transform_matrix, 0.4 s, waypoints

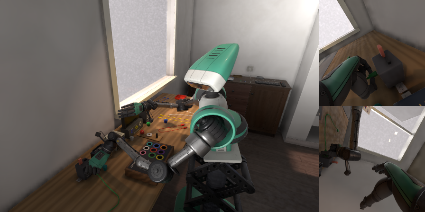R 565 64 278, 90 40 -13, -34 87 35, 96, tips 15 -12 123, 21 106 124, 4 106 125, -13 107 122, -28 104 102. L 644 309 37, 26 12 -96, -23 -96 -18, 3, tips 18 -34 106, 18 -58 108, 6 -45 62, -10 -43 56, -22 -42 51. Base. Camera 131 903 746, 21 -89 -41, -97 -23 0
right matrix: -0.258 -0.339 0.905 0.565 0.268 0.874 0.404 0.064 -0.928 0.347 -0.135 0.278; gripper: 0.096; thumb: 0.015 -0.012 0.123; index: 0.021 0.106 0.124; middle: 0.004 0.106 0.125; ring: -0.013 0.107 0.122; little: -0.028 0.104 0.102
left matrix: 0.937 -0.230 0.264 0.644 -0.268 -0.956 0.120 0.309 0.225 -0.183 -0.957 0.037; gripper: 0.003; thumb: 0.018 -0.034 0.106; index: 0.018 -0.058 0.108; middle: 0.006 -0.045 0.062; ring: -0.010 -0.043 0.056; little: -0.022 -0.042 0.051
base: 0.000 0.000 0.000

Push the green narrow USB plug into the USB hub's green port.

right matrix: -0.258 -0.339 0.905 0.565 0.269 0.874 0.404 0.064 -0.928 0.347 -0.135 0.278
left matrix: 0.936 -0.231 0.266 0.653 -0.270 -0.955 0.120 0.305 0.226 -0.184 -0.957 0.037; gripper: 0.000; thumb: 0.019 -0.041 0.103; index: 0.020 -0.050 0.104; middle: 0.006 -0.045 0.063; little: -0.021 -0.042 0.051
base: 0.000 0.001 0.000
